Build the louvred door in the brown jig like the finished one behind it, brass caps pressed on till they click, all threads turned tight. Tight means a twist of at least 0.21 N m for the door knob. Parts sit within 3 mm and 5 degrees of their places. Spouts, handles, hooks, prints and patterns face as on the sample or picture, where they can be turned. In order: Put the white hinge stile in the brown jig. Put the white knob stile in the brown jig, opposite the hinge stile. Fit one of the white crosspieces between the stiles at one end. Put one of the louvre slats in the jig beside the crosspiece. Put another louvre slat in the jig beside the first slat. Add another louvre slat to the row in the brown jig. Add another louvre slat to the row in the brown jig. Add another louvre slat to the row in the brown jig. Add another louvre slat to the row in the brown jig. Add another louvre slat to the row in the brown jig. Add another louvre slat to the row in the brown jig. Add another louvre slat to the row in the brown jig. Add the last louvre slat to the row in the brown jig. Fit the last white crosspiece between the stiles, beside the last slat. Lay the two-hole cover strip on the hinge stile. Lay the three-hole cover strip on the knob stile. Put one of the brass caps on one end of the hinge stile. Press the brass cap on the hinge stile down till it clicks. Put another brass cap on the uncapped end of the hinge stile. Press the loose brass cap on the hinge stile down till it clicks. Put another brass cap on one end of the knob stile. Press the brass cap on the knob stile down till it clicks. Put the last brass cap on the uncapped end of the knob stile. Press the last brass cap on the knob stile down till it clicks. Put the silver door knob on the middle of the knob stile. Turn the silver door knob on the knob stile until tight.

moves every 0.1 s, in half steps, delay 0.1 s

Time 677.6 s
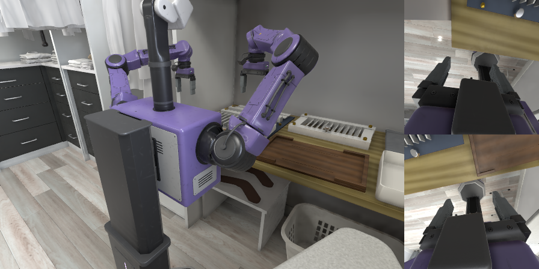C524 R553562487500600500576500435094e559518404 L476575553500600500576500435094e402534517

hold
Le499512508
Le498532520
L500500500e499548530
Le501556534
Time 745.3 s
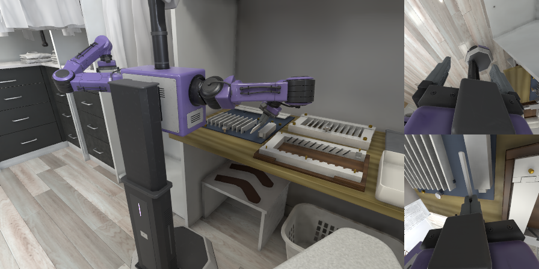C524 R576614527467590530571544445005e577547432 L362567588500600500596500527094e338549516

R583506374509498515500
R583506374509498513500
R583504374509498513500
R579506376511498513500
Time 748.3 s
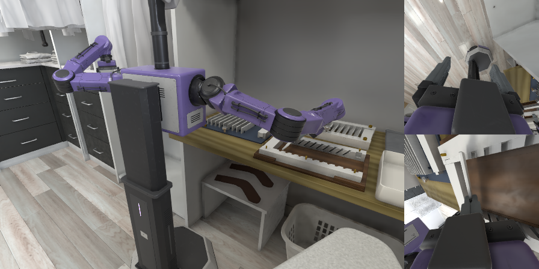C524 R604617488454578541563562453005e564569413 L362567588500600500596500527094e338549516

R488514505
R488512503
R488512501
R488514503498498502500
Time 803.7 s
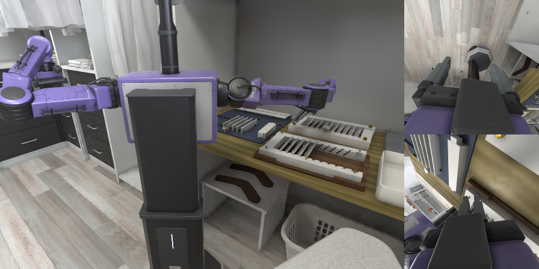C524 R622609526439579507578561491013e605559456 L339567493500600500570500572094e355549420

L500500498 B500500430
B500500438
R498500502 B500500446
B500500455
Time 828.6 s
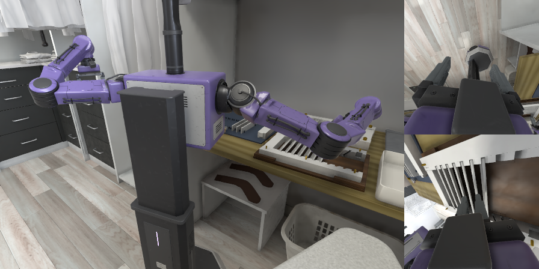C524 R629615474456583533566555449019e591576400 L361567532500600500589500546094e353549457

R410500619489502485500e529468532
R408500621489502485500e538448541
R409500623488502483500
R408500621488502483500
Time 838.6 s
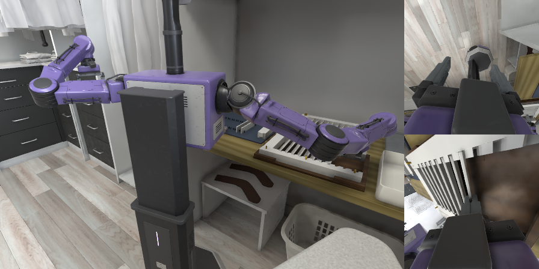C524 R637626463451579537563561452005e591579401 L361567532500600500589500546094e353549457

hold
hold
R500500500500500502500
Re501506506
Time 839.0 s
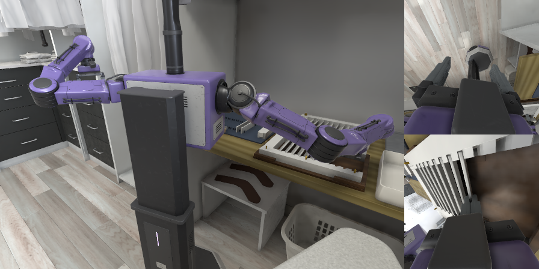C524 R636628463451579537563561452005e590580401 L361567532500600500589500546094e353549457

hold
hold
hold
hold
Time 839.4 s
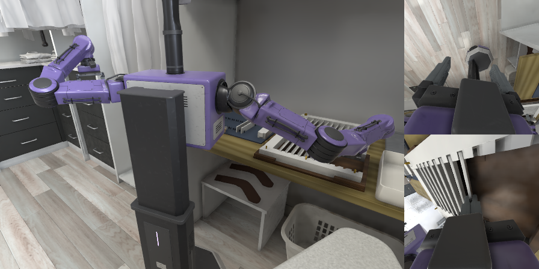C524 R636628463451579537563562452005e590581401 L361567532500600500589500546094e353549457

R500498500500500500514
R502494498
R513476491
R523458486500500498500
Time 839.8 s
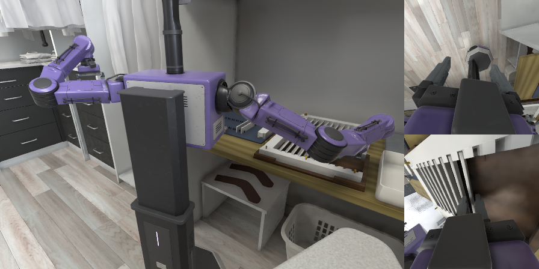C524 R636627463451579537563562452019e590581401 L361567532500600500589500546094e353549457

R523440492498500496500
R513436507495500494500
R485444539493500491500
R458460570491500489500e500496498
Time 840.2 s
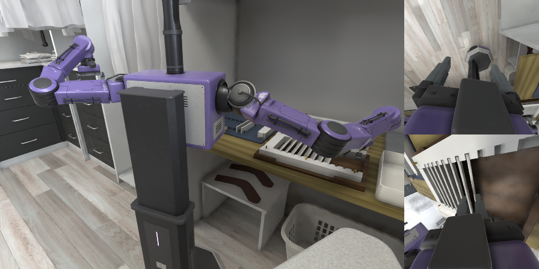C524 R639619463452580537564560451019e592576401 L361566532500600500589500546094e353549457

R434476594489502487500e498506500
R422488610489502485500e503504506
R414496616489502485500e509494511
R410498619489502485500e520480522
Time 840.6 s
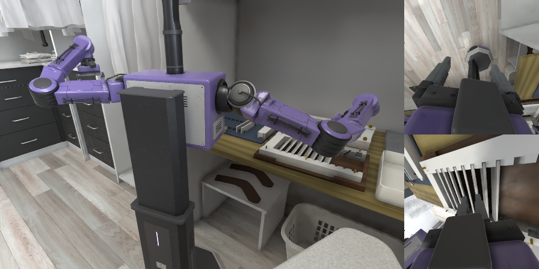C524 R630615477459585532567552448019e592576401 L361567532500600500589500546094e353549457

R410500619489502485500e529466534
R410500621488502483500e538444545
R410500621488502483500
R410500621488502483500
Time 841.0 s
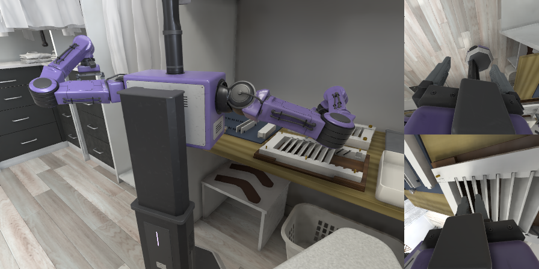C524 R616615495466591525571542444019e596571405 L361567532500600500589500546094e353549457

R410500619489502485500
R412500616489502485500
R412502616489502485500
R412502618488502483500
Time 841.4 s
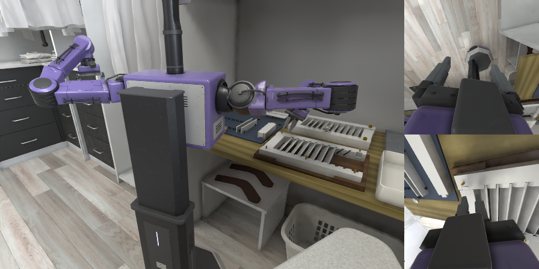C524 R603614514475595519574532441019e603549419 L361567532500600500589500546094e353549457

R410502621488502483500e477394667
R409502623491500485500e463420668
R407502623491500485500e451442665
R407500623491502485500e438458662
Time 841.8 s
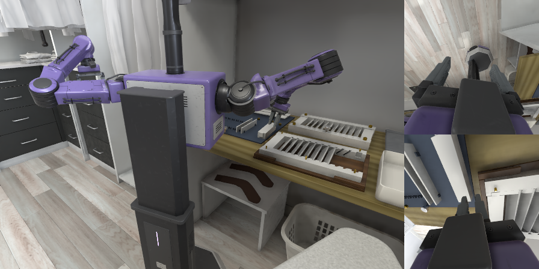C524 R589615532483598512576521438019e601529444 L361567532500600500589500546094e353549457

R407500623489502485500e428472657
R409498623489502485500e417484650
R410500619489500485500e410498641
R414502612491500485500e407510629
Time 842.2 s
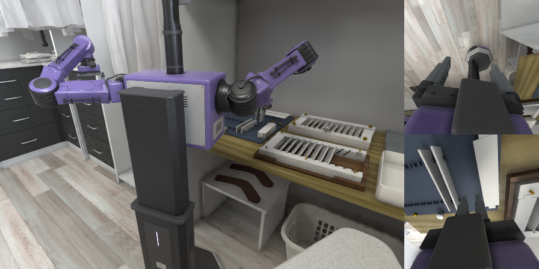C524 R576615550492599506576510436019e591524469 L361567532500600500589500546094e353549457

R423508599493500487500
R433514584493502489500
R455524558
R473530535
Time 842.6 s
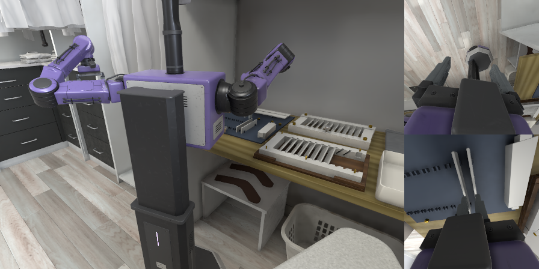C524 R564616565499600500577501436019e578526488 L361567532500600500589500546094e353549457

R489526515
hold
hold
hold
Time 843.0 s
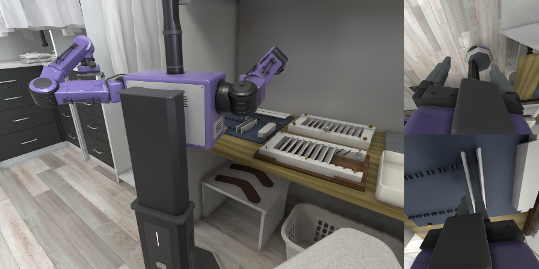C524 R562620568500600500576500435019e573529493 L361567532500600500589500546094e353549457

hold
hold
hold
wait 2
R500516502
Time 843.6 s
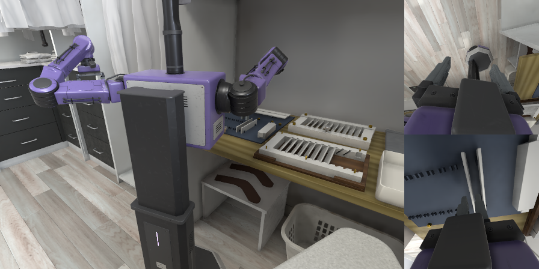C524 R562620568500600500576500436019e573529493 L361567532500600500589500546094e353549457

R500534502500498500500
R500546502
R500548500
R500534500
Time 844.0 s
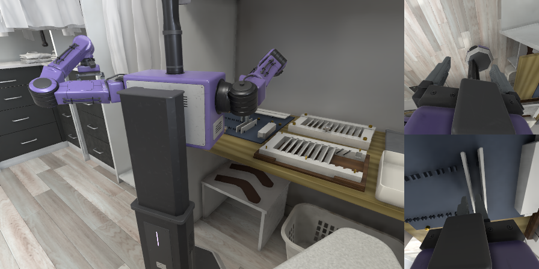C524 R562625568500600500577500436019e573531494 L361567532500600500589500546094e353549457

hold
hold
hold
hold
hold
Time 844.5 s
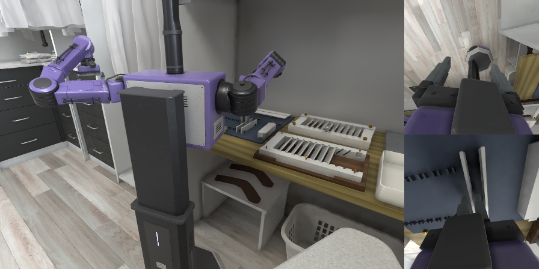C524 R562628568500600500577500436019e572533495 L361567532500600500589500546094e353549457

hold
R502500500500500500481
hold
hold
hold
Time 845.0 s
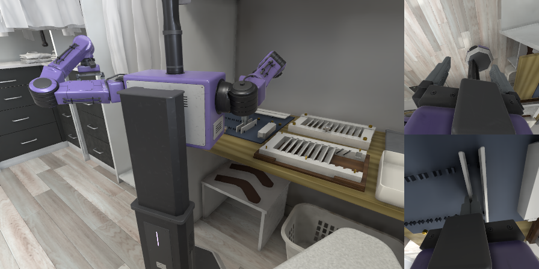C524 R562628568500600500577500436005e572533495 L361567532500600500589500546094e353549457

hold
R500498500
R500482500
R500456498e507480487
R505432491e514464475
R516418480502500502500
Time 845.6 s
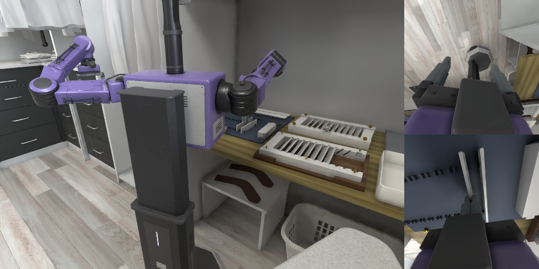C524 R562625568500600500577500436005e573532494 L361567532500600500589500546094e353549457

R533426461505500506500
R555448437507500509500
R572474413509500511500e581470398
R587490398511500513500e592486379
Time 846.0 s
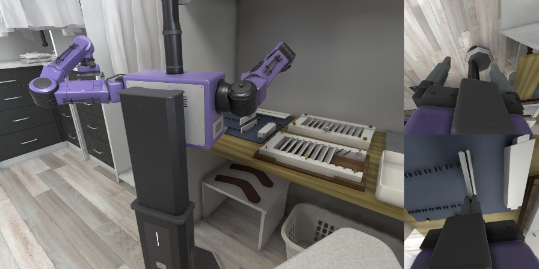C524 R567614562497600503577504436005e578525487 L361567532500600500589500546094e353549457

R592498389511500515500e592500365
R594500385511500515500e587514356
R594502383511498515500
R592504383513498515500
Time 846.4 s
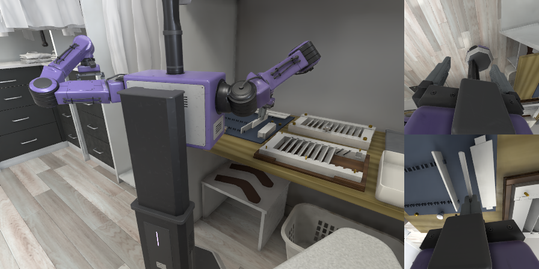C524 R582613545490599510576514437005e592523467 L361567532500600500589500546094e353549457

R592504381513498515500
R594504381513500515500e542568338
R594504381511500515500e529592337
R592504379511500515500
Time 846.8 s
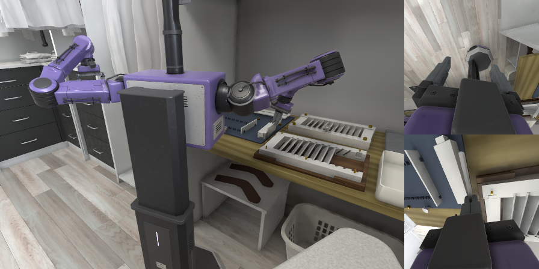C524 R596613527482597518575525439005e602530442 L361567532500600500589500546094e353549457

R590506379511498515500
R588506382511498515500e480672369
R588506380511498515500e462672391
R589506377511498515500
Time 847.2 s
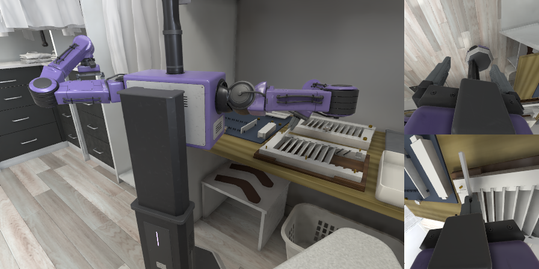C524 R610613509474593525573536442005e603551417 L361567532500600500589500546094e353549457

R593506373511500513500
R593506371509500513500
R593506369509500513500
R591504369511500515500e473534472
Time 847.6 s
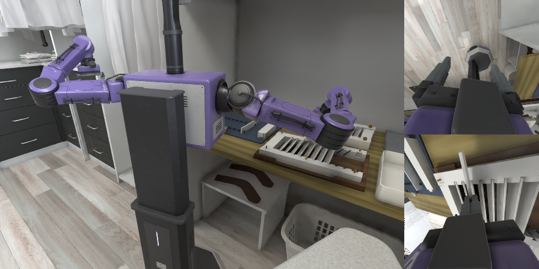C524 R624614491467589531570545445005e596572405 L361567532500600500589500546094e353549457

R591502371511498515500e482518482
R589502371511498515500e493506493
R587502374511498513500e504490500
R582504380511500513500e511482507
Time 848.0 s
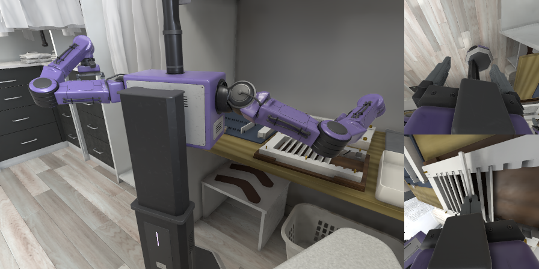C524 R637614471459584537566555449005e592576402 L361567532500600500589500546094e353549457

R569508399509500511500
R550516427507500507500
R530518455
R516514476
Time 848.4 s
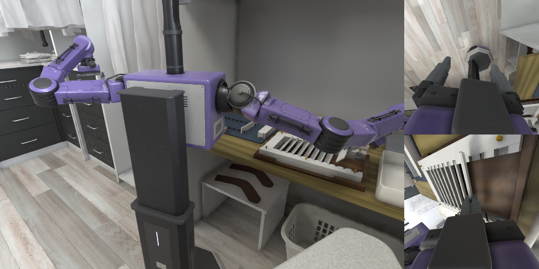C524 R647616456454579541563561452005e594573403 L361566532500600500589500546094e353549457

hold
hold
hold
hold
hold
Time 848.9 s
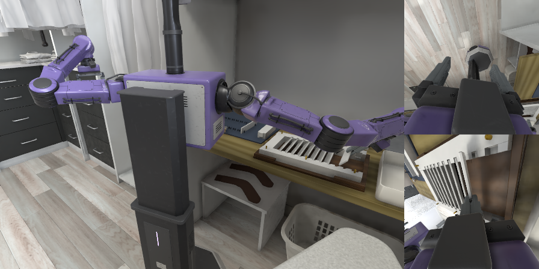C524 R649617454454579541563561452005e595573404 L361567532500600500589500546094e353549457

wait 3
R496504502
R492510505500500502500
R488514503
R486514499
R488512501498498502500
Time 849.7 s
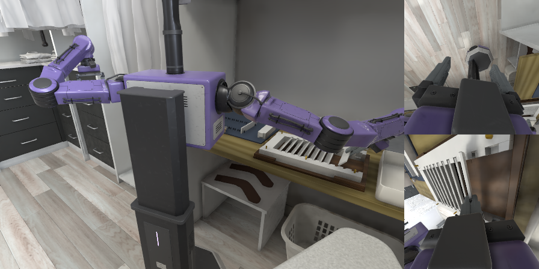C524 R648618455454579541563562452005e594573403 L361567532500600500589500546094e353549457

R488514503496496502500
R487522511494494503500
R484530518494494503500
R480536520496496502500
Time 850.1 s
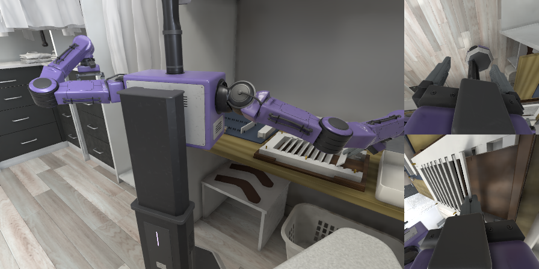C524 R646621455452579539563562452005e594574403 L361567532500600500589500546094e353549457

R480536520e494522503
R481528516
R487520511
hold
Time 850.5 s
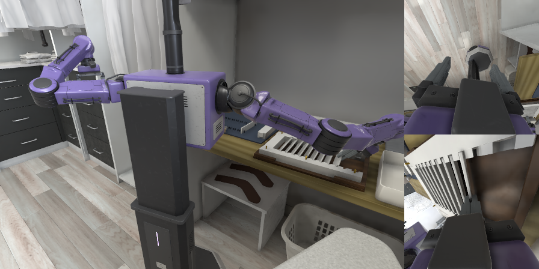C524 R643626458451579537563561452005e594576404 L361567532500600500589500546094e353549457

R496506502
hold
hold
hold
